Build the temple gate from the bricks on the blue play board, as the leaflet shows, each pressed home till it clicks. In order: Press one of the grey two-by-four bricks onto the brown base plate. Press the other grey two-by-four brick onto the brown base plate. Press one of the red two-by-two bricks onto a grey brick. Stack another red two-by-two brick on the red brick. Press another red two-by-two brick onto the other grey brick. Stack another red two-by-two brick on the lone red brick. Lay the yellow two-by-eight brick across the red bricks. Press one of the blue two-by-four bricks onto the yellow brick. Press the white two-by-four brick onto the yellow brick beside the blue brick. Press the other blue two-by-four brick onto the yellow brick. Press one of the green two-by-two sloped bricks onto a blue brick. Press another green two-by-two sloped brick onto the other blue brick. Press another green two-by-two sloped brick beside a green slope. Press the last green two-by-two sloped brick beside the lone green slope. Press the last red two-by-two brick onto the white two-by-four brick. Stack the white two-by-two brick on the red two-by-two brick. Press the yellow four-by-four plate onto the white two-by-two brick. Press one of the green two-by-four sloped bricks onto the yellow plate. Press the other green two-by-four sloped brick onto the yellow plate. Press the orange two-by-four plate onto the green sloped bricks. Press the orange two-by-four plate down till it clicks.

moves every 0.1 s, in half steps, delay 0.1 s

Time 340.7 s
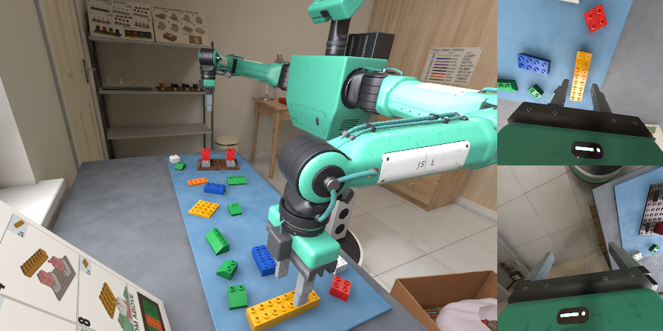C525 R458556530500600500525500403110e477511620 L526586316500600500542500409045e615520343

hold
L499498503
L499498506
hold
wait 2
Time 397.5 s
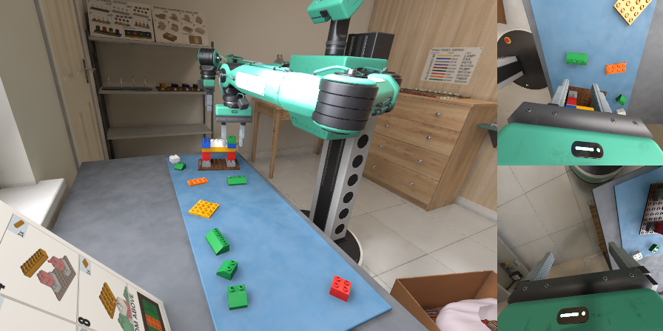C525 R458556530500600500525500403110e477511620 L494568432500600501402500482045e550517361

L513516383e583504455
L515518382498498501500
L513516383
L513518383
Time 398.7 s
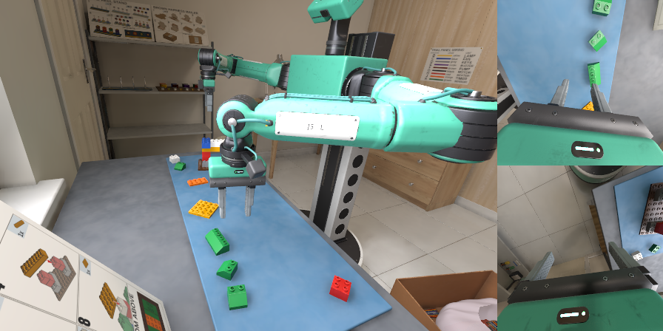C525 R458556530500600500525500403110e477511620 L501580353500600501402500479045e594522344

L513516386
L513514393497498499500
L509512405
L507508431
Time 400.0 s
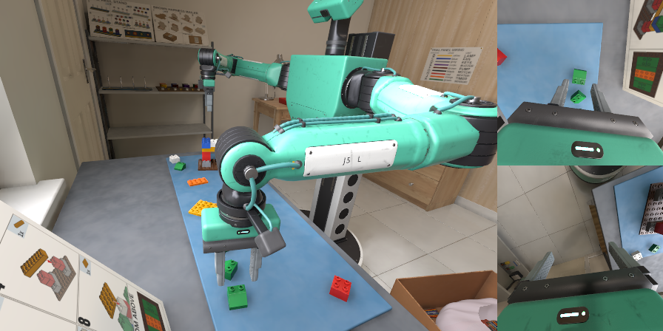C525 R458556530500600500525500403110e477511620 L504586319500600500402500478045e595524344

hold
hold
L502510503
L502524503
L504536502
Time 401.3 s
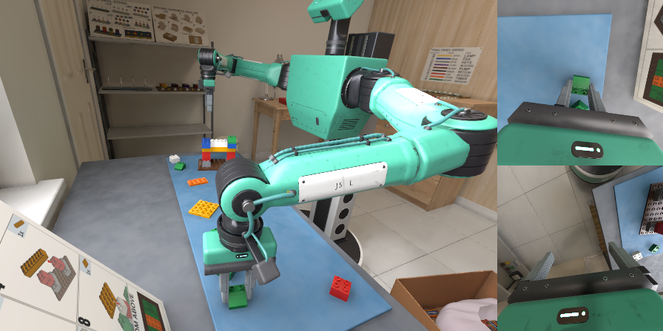C525 R458556530500600500525500403110e477511620 L504597320500600500402500479031e594528344

L503494501e496492501
L501480502
L499462503
L500452507
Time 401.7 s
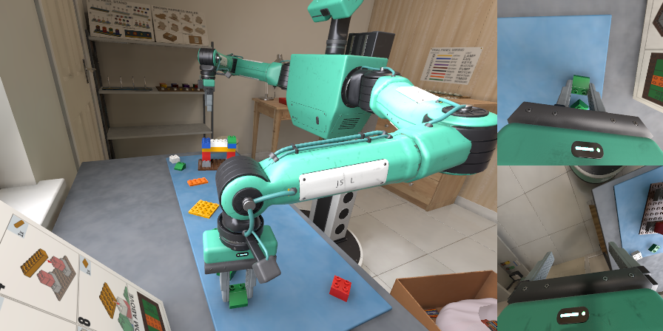C525 R458556530500600500525500403110e477510620 L504596320500600500402500479031e594526344

L497450517
L491462537
L485474560
L479480584
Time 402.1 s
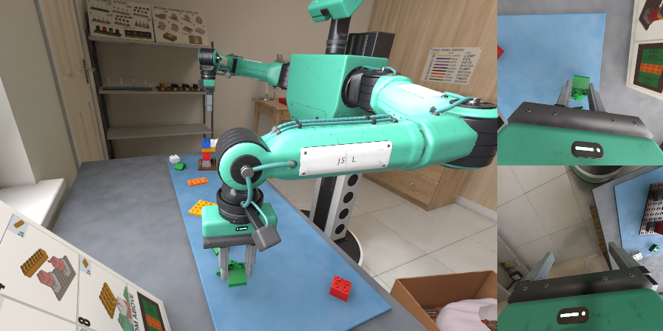C525 R458556530500600500525500403110e477511620 L503586324500600500402500479031e595524344

L472480603e478494503
L472480613e469490504
L471478615503502501500e463494506
L470480614e459498508
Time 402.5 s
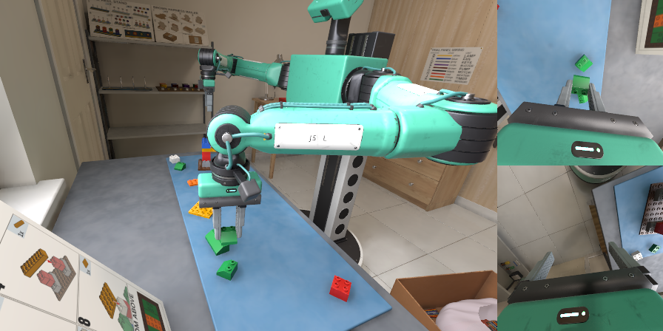C525 R458556530500600500525500403110e477511620 L497582346500600499402500479031e591522344

L470480614e452498510
L470480614e444494513
L472480613500502500500
L472480613
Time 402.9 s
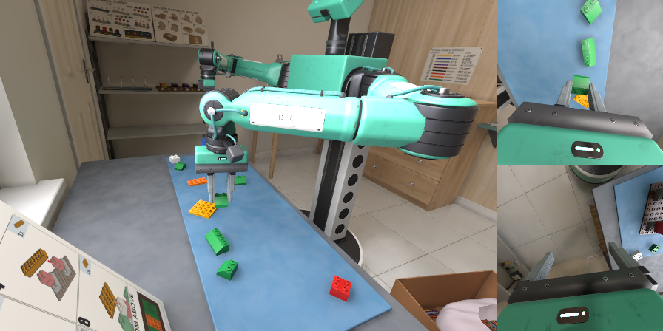C525 R458556530500600500525500403110e477511620 L490578371500600500402500479031e581521346

L472480613
L471480615
L471480615e422488535
L470480611501502502500
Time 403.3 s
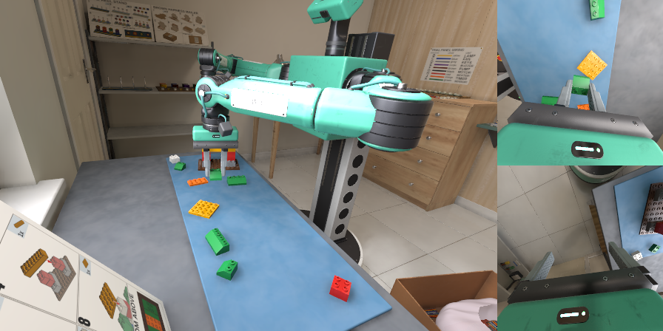C525 R458556530500600500525500403110e477511620 L484574397500600500402500480031e567521352

L470480611
L472480613
L470480614
L470480614e419488566
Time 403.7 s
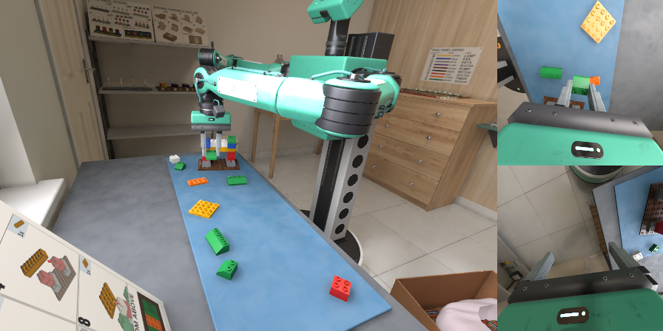C525 R458556530500600500525500403110e477511620 L477570422499600500402499481031e550519361

L472480610500502500500e424482570
L474480606
L478484596
L482488574
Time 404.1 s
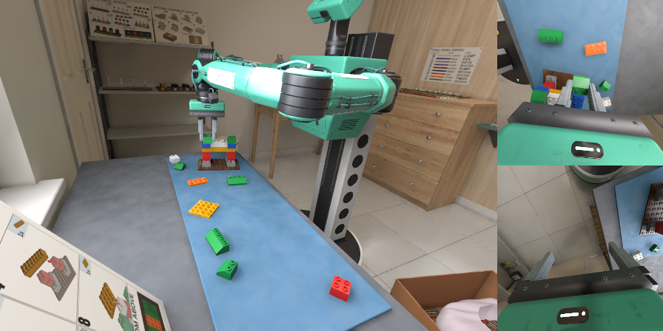C525 R458556530500600500525500403110e477511620 L471566447500600500402500482031e533516377

L488496551
L494508528
L499518510
L501514502
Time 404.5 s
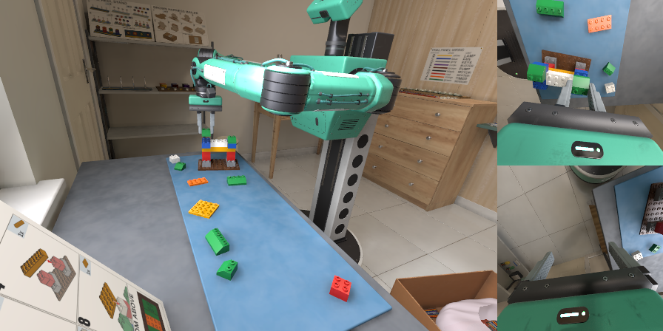C525 R458556530500600500525500403110e477511619 L467565460500600500402500482031e526516386

hold
hold
hold
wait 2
L505498497
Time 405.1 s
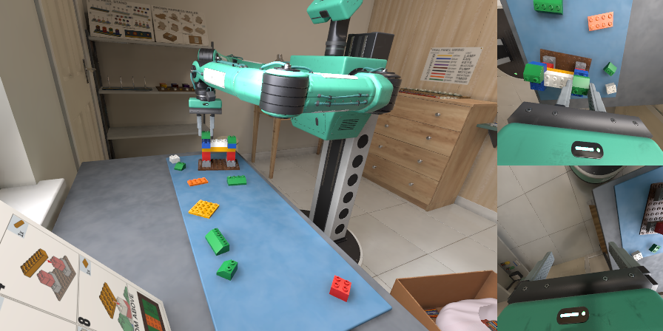C525 R458556530500600500525500403110e477511619 L467567460500600500402500482031e525517386

hold
hold
hold
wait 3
L503510501
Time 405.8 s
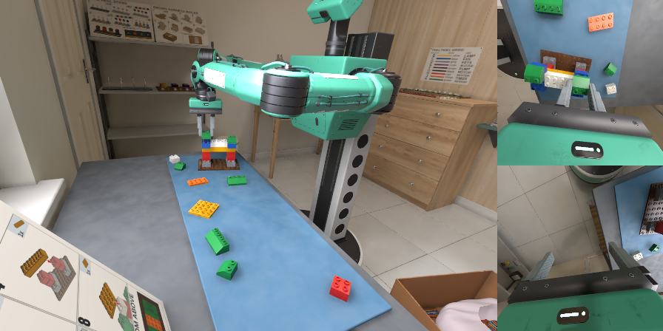C525 R458556530500600500525500403110e477511619 L468567460500600500402500482031e526517386

L501522502500502500500
L503518501
L502508499
L502502499501500502500
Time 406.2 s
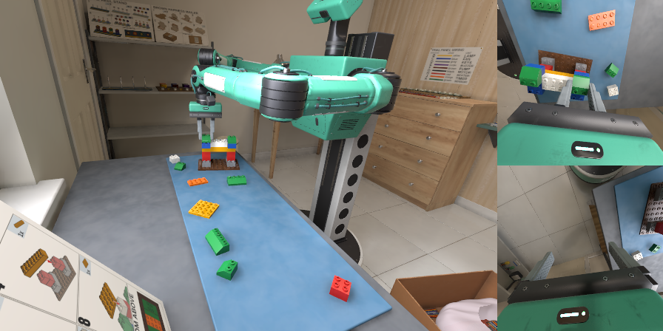C525 R458556530500600500525500403110e477511619 L467571460500600500401500483031e526519386

hold
L503498501
L501498502
L500498500
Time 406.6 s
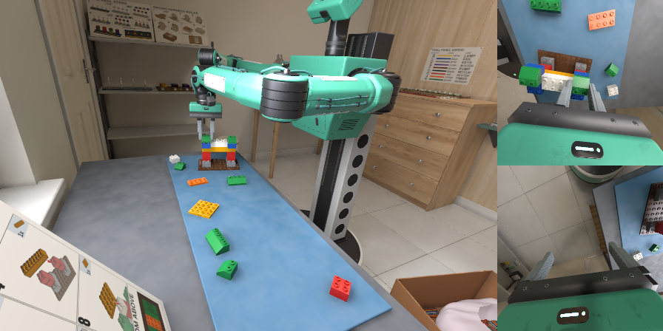C525 R458556530500600500525500403110e477511619 L467571460499600501402499483031e526519386

L501498497
L502498496
L506498494
L508498497
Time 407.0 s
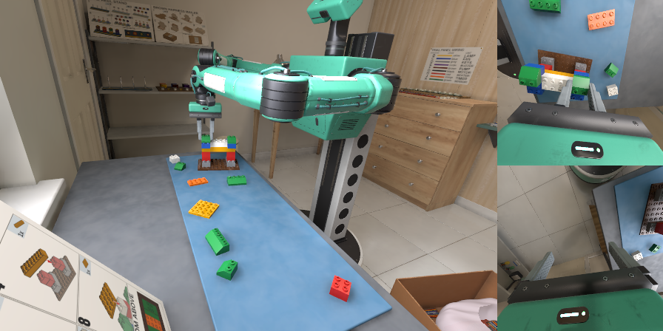C525 R458556530500600500525500403110e477511619 L467571460499600501401499483031e526519386

L507498503e496494505
L502500503
L499500503
L500502500
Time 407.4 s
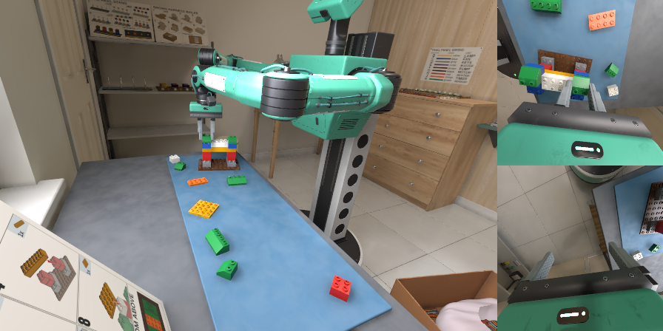C525 R458556530500600500525500403110e477511620 L468571460499600500401499483031e526518385

L502506499
L503514498
L503522498
L503520498
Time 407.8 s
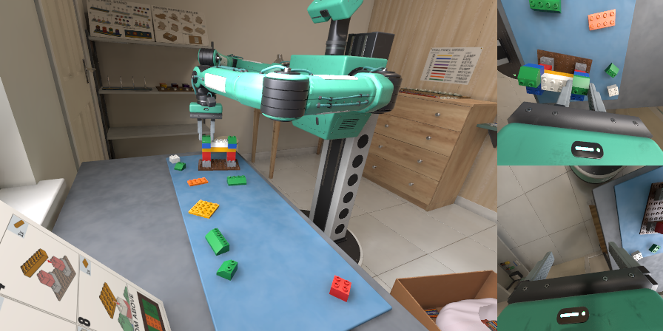C525 R458556530500600500525500403110e477511620 L468572460499600501401499483031e526519385

hold
hold
L503508498
L503500498500500500500
L503498498
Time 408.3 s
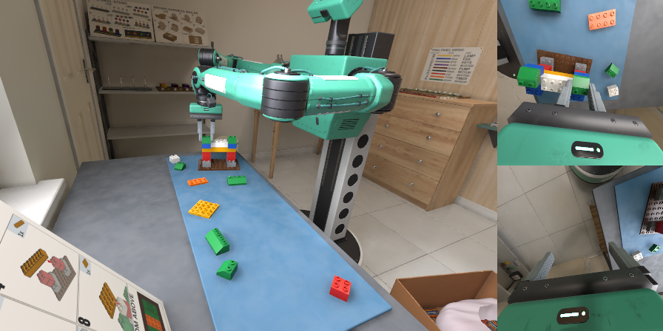C525 R458556530500600500525500403110e477511619 L468572460499600501401499483031e526519385

L503498498500500500511
hold
hold
L503498501
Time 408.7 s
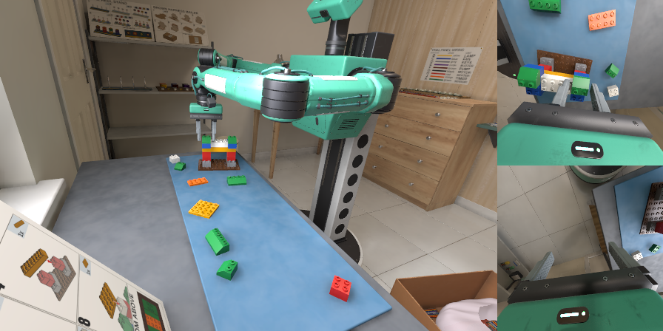C525 R458556530500600500525500403110e477511619 L468572460499600501401499483042e526519385

L503496501
L502480499
L503466498
L505462489500498500500
L507466478500494500500
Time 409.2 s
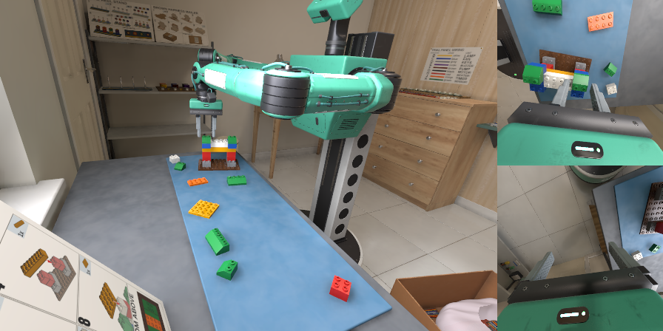C525 R458556530500600500525500403110e477511620 L468567459499600501402499483042e526517385

L513482458500490500500
L518500437500486500503e537500454
L524512414500480500500e549502443
L529518396500476500500
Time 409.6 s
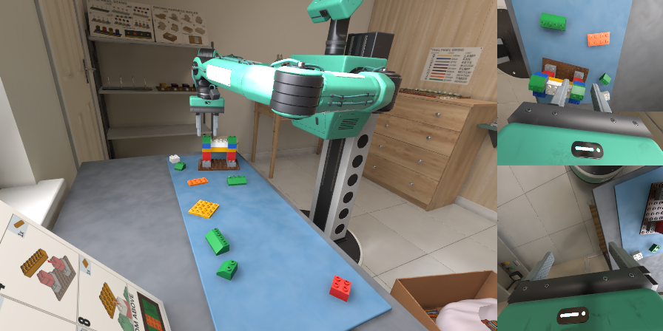C525 R458556530500600500525500403110e477511620 L470565448499600501404499474045e531515379

L531518391500474500500
L531518388500474500500
L531520388500474500500e572510442
L532520390499474498500e572504450
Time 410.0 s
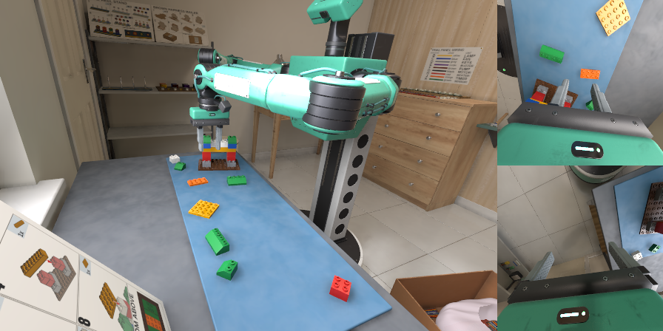C525 R458556530500600500525500403110e477512620 L477569424498600500411499455045e546518364

L532518390499476498500
L531520388500474500500
L530518386500474500500
L531518388499474498500
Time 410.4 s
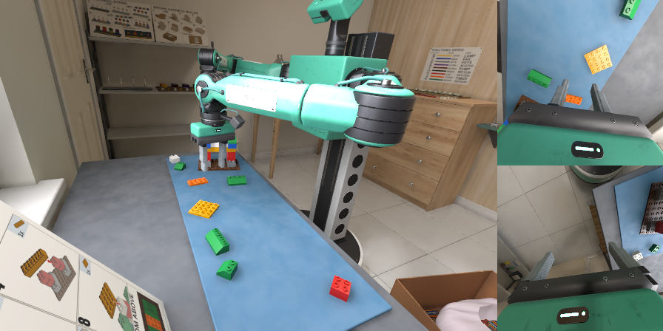C525 R458556530500600500525500403110e477511620 L483574399499600500421499438045e563520353

L530520389499474498500e561502476
L530518389500474500500
L531518388500474500500
L532518390498474501500
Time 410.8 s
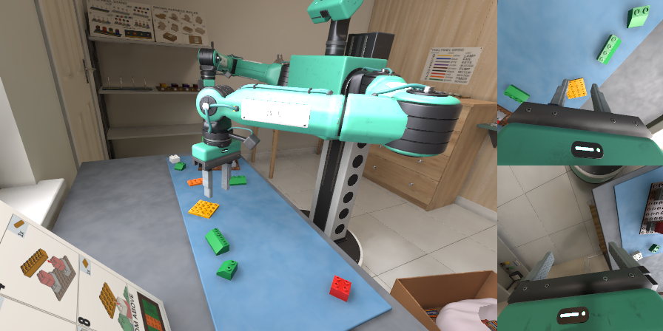C525 R458556530500600500525500403110e477511620 L489578373500600501436500424045e578521347

L531518388498474501500
L529518392499476498500e532502493
L526518399499476498500e524502496
L525514411498478501500e519504497
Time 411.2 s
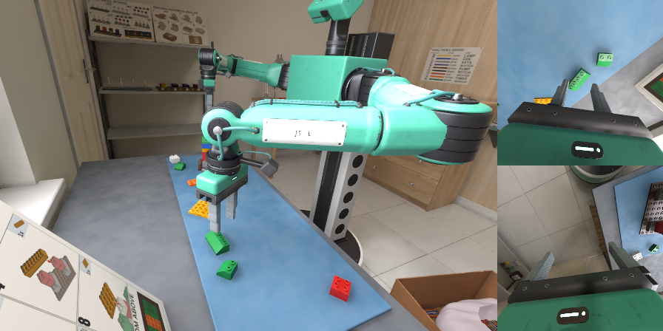C525 R458556530500600500525500403110e477511620 L495583349500600500451500413045e588523345

L521510433498484501500e511502498
L513506455500490500500
L506500479
L502498496
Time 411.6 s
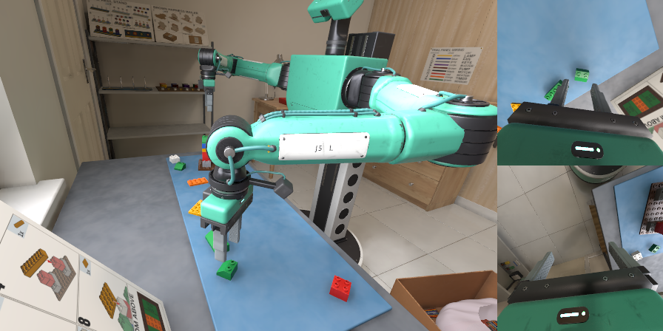C525 R458556530500600500525500403110e477511620 L499585335500600501461501408045e592523344

L501498502
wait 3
L499498503
hold
hold
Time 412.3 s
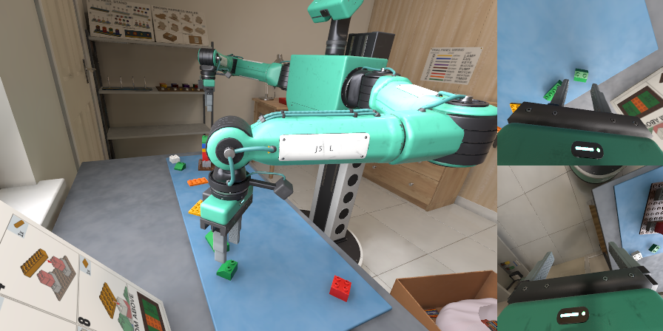C525 R458556530500600500525500403110e477511620 L498586335500600500461500408045e592524344

L502498503
hold
hold
L502510499
L502524499
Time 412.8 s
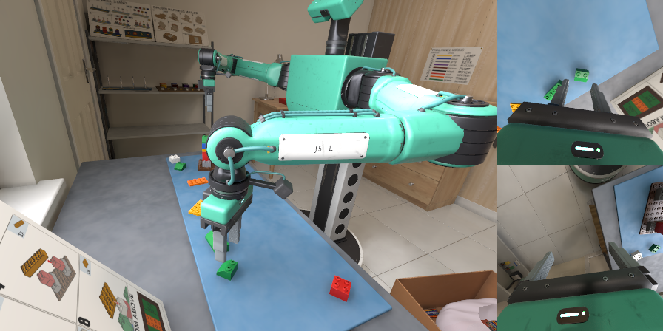C525 R458556530500600500525500403110e477511620 L498586336500600500461500408045e592524344

L503536501
L503542501
L502538499
L501528502
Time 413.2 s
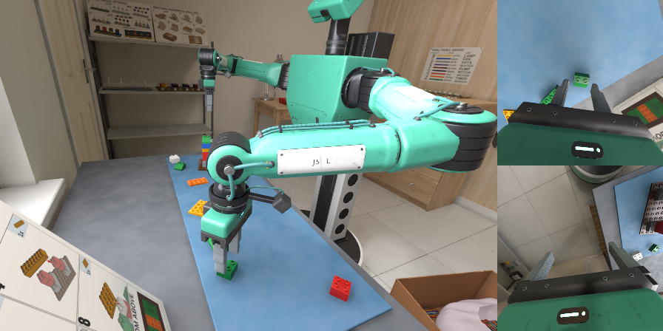C525 R458556530500600500525500403110e477511620 L499593335500600501461500408045e592527345

L501514502
L501502502498500501474
hold
hold
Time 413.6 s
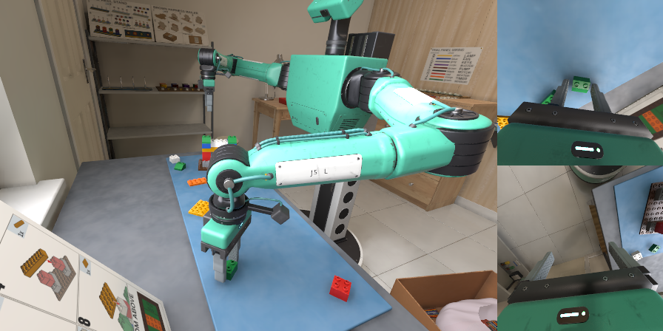C525 R458556530500600500525500403110e477511620 L498597335500600500461500408038e591528345

hold
L501494502
L501478502
L501460502
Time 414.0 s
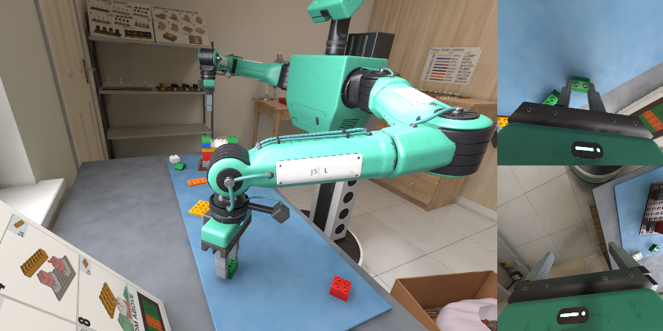C525 R458556530500600500525500403110e477511620 L499597335500600500461500408031e591528345

L499450510500502500500
L496448522500504500500e490478499
L491458544502510499500
L483470569500516500500
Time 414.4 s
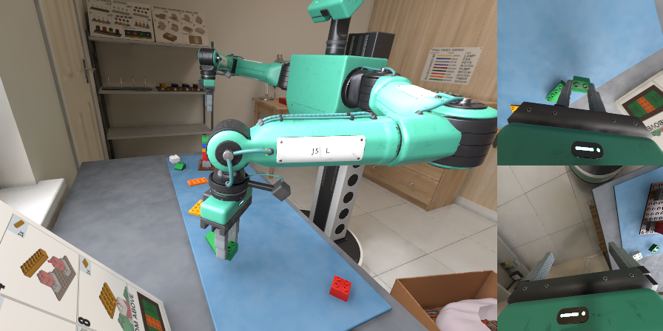C525 R458556530500600500525500403110e477511620 L498586339499600500459500409031e592524344

L478474594500520500500
L473472611500524500500
L472472617500526500500e453488509
L472472620502526499500
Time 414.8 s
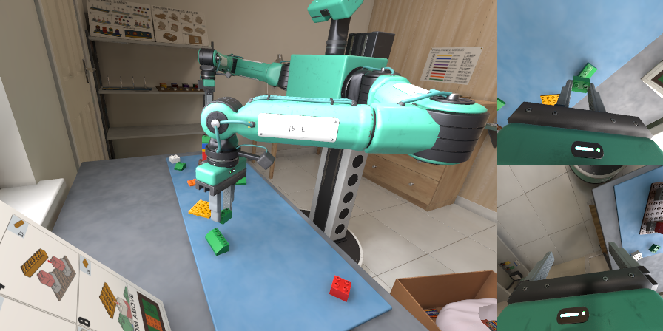C525 R458556530500600500525500403110e477511620 L492581360499600499444499417031e587523345

L472472620502526499500
L470472618500524500500
L470472618501524502500e430488525
L472472620501526502500
